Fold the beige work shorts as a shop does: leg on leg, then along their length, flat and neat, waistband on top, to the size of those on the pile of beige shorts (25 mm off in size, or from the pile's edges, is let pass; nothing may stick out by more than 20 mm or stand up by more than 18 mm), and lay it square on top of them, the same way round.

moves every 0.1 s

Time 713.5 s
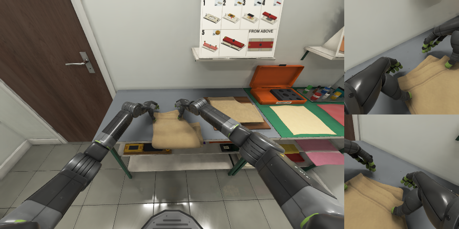C544 R509637394464592515486479597078t515500624i521593625m504593625r487593622l473592608e572590297 L474638388535592517491521403078t515499624i521407626m503406625r487406622l473406608e425605284 E500541

R500499505
R500499505
R500499506t500501501
R500499505
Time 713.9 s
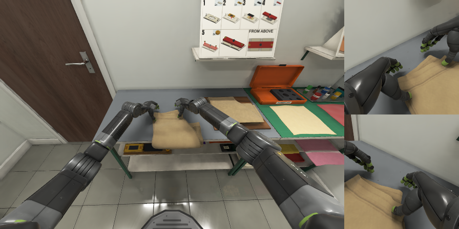C544 R509638396463592515486479597077t515501624i521593625m504593625r487593622l473592608e570589298 L474638388535592517491521403078t515499624i521407626m503406625r487406622l473406608e424605284 E500541

R500499504t500501501
R500499504 Lt500501500
R500499504
R500499504
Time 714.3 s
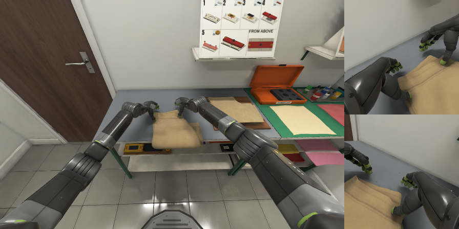C544 R509638398464592515486479597079t516499624i521593625m504593625r487593622l473592608e567588299 L474638388535592517491521403078t515500624i521407626m503406625r487406622l473406608e424605284 E500541

R500499503t499504500
R500499502
Rt499505500
Rl499503499
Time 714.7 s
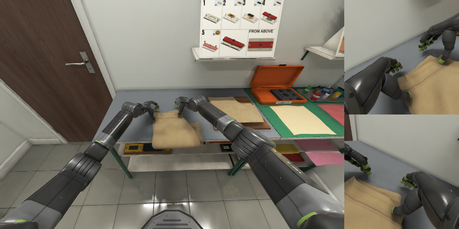C544 R509637399464592515486479597079t516499624i521593625m504593625r487593622l473592608e566588299 L474638388535592517491521403078t515500624i521407626m503406625r487406622l473406608e425605284 E500541

Rt499505501
Rt498505501 Lt499500500
hold
hold
L501499499
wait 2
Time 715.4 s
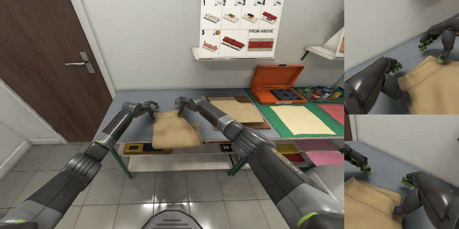C544 R509638399464592515487479597077t515501624i521593625m504593625r487593622l472595607e566588299 L474638388535592517491521403078t515500624i521407626m503406625r487406622l473406608e425605284 E500541

Rt499503500
hold
R500500499
R500501499
Lt500500499
R501500500
R500500501t498503500 Lt501501500
R500500502
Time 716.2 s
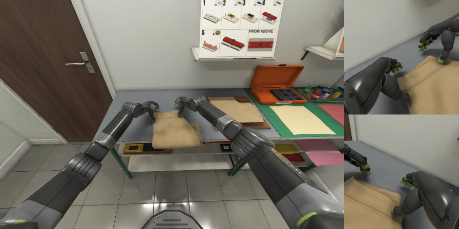C544 R509638400463592515487479597078t516500624i521593625m504593625r487593622l472595607e565587300 L474638388535592517491521403078t515500624i521407626m503406625r487406622l473406608e425605285 E500541

R500500502
R500500503
R500500503
R500500503
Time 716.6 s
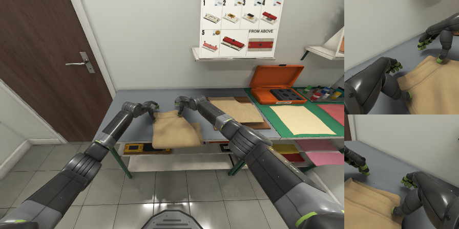C544 R509638401463592515487479597079t515499624i521593625m504593625r487593622l472595607e563587300 L474638389535592517491521403078t515500624i521407626m503406625r487406622l473406608e425605285 E500541

R500500503t497506500
R500500504
R500500504t497507501
R500500504
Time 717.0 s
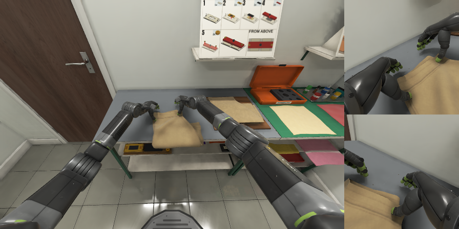C544 R509638403463592515487479597080t515498624i521593625m504593625r487593622l472595607e560585301 L474638389535592517491521403078t515500624i521407626m503406625r487406622l473406608e425605285 E500541

R500500503
R500500503t497509501
R500500503
R501501503t497509501
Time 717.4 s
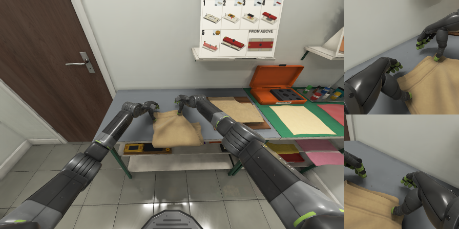C544 R509638405463592515487479597078t515499624i521593625m504593625r487593622l472595607e557584302 L474638389535592517491521403078t515500624i521407626m503406625r487406622l473406608e425605285 E500541

R500501502
Rt497508500
Lt499500500
Rt497508500
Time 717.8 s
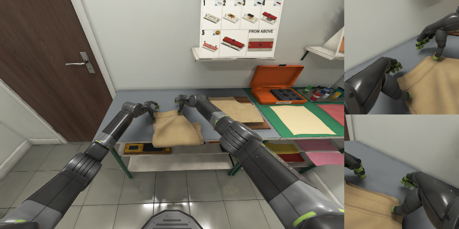C544 R509638405463592515487479597077t515501624i521593625m504593625r487593622l472595607e555583302 L474638389535592517491521403078t515499624i521407626m503406625r487406622l473406608e425605285 E500541

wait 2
L501496499
L501493500
L500490500t500501500
Rt497506500 L500489500
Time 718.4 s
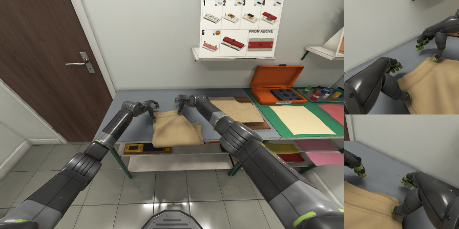C544 R509638405463592515487479597076t515501624i521593625m504593625r487593622l472595607e555583302 L475636389535592517491521403078t515500624i521407626m503406625r487406622l473406608e424604285 E500541

L500489499
Rt496505500 L500489499
R499500499 L500489499
R498500499 L500489500
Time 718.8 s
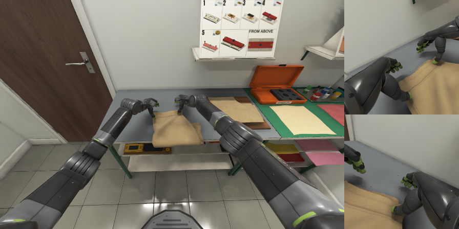C544 R509638405463592515487479597077t515501624i521593625m504593625r487593622l472595607e555583302 L474632388535592517491521403079t515500624i521407626m503406625r487406622l473406608e424604285 E500541

R497500499 L500489499
R496501499t498505501 L500489498501500500500
R495501499 L500490496502500500500
R495501498 L500490495502500500500e493500498
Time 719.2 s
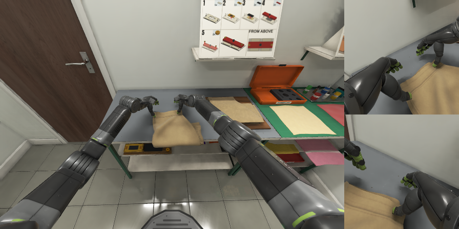C544 R508637405464592515487479597078t512500624i521593625m504593625r487593622l472595607e554582302 L474628388535592518491522403079t515500624i521407626m503406625r487406622l473406608e423603285 E500541

R495501498t501506501 L499490494502500500500
R495500498t503505501 L499490493502500500500
R496494499t504505501 L499491491502500500500
R497486498t504505501 L499491490
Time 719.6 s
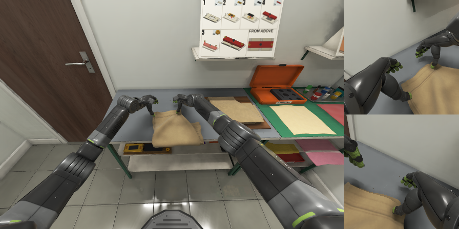C544 R506637405464592515486479597076t513502625i521593625m504593625r487593622l472595607e554582302 L474624385535591521491525404079t515500624i521407626m503406625r487406622l473406608e420604283 E500541

R499480498t503503500 L499491489501500500500
R501478496502500500500t502499500e520496501 L499491488502500500500
R503478492503500500500t500496499 L499492488
R504478487504500501500t500496499 L499493488501500500500
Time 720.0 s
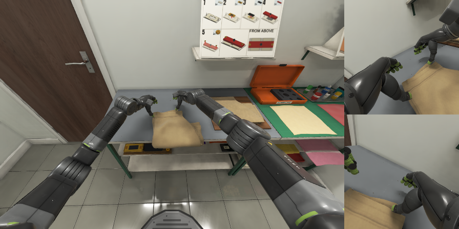C544 R506629404464592517486477596074t516504625i521593625m504593625r487593622l472595607e562581302 L473621381535591523491527404079t515500624i521407626m503406625r487406622l473406608e417605280 E500541

R504480483504500501500t499497499 L499494489501500500500
R505483479503500500500 L498494489502500500500
R506485477503500500500t500499500 L498495489
R506488478503499500500 L499496490
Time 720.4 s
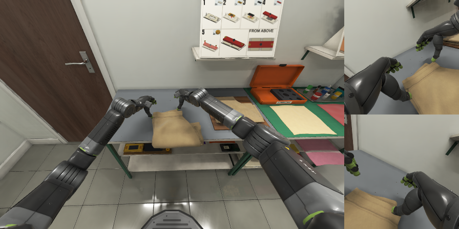C544 R508622397464591522487472595077t515501624i521593625m504593625r487593622l472595607e576584299 L472619377535591525492529405079t515500624i521407626m503406625r487406622l473406608e414607278 E500541

R504493485
L500499497
R500499499500500501500
hold
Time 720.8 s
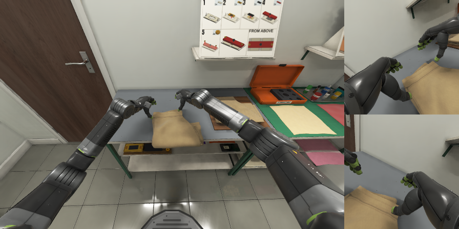C544 R509620394463590523486470594078t515500624i521593625m504593625r487593622l472595607e580585297 L472619376535591524492529405079t515500624i521407626m503406625r487406622l473406608e413607277 E500541

hold
R504499496 L501497494502500501500
R508499494499500500500 L501495490503500501500
R512499493 L502494487503500501500
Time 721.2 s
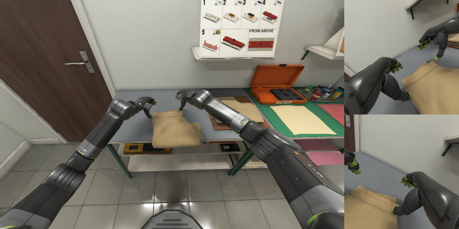C544 R511620393463590523487470595078t515500624i521593625m504593625r487593622l472595607e581586297 L472618374534590526491531405079t515500624i521407626m503406625r487406622l473406608e413608276 E500541

R513499492 L502493486503500501500
R514500491499500500500e515497495 L502494485503500501500
R515500490 L502495485503500501500i500499500
R515499490499500500500 L503495485503500501500
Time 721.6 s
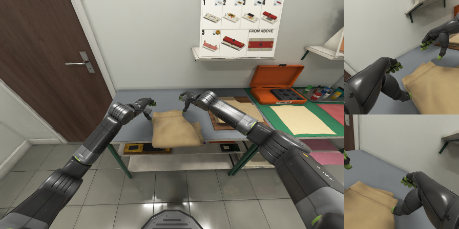C544 R516621390463590522487471595078t515500624i521593625m504593625r487593622l472595607e587585295 L473616369533590530491535407079t515500624i521406626m503406625r487406622l473406608e411610272 E500541

R516500489 L503495484503500501500
R516500489499500500500 L502495483503500501500
R516501488 L502496482503500502500t500501500m501499500r500499500l500498499
R516502488498500500500 L503496481504500502500
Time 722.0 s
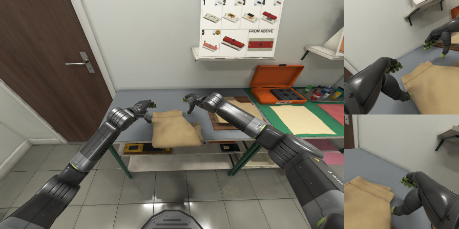C544 R522621385463591521487473595078t515500624i521593625m504593625r487593622l472595607e594586291 L474615363531589534490538408079t515500624i521406626m504406625r487406622l473406607e409612268 E500541

R516502488 L503496481504500501500m500499500
R515502488 L503496481504500501500
R514503487499499500500 L502497481504500502500i500499500l499497499
R514504487 L503498480504500502500
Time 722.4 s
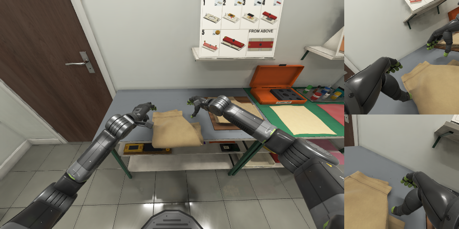C544 R529623381463591519487474596078t515500624i521593625m504593625r487593622l472595607e600586287 L475613356529587539490543411081t515501624i521406626m504405625r487405622l473406608e408615263 E500541

R514505486499500500500 L503498480504500502500
R514508486 L503498480504501501500e495504488
R514510486 L503498479504501501500t500501500m500499500r500499500e495504487
R511511487 L503498479504500501500e497505485
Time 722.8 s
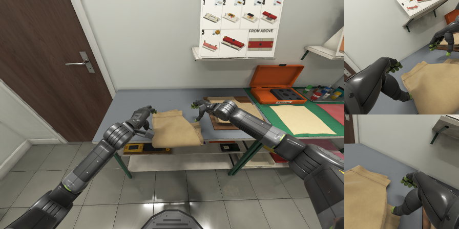C544 R534626376463591519487475596078t515500624i521593625m504593625r487593622l472595607e605587282 L476613348527586544488548413081t515501624i521405626m504405625r487405622l472404607e407617257 E500541

R509512488 L503499479505500502500e499506483
R506513491 L503501479506500501500e499507481
R503513495 L503502478506500501500i500499500l500499500
R501512498 L503502477506500500500
